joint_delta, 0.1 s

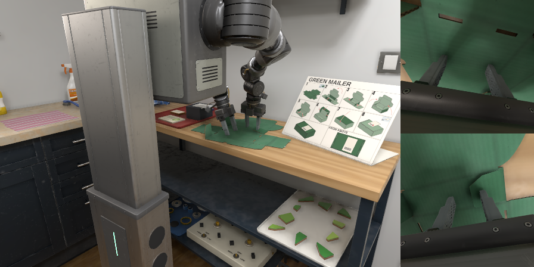R joints 82 -7 -124 47 -49 7 -27, 656 -26 29, 21 8 -97, 0 -100 -8, 46. L joints 68 13 -88 67 -63 -5 49, 565 46 17, 0 -35 -94, 100 1 0, 72. Torso joints 851. Base. Camera -510 -540 429, 77 55 -33, 58 -82 -3

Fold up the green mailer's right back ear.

R526558526624490445533499 L495492493483506504487501
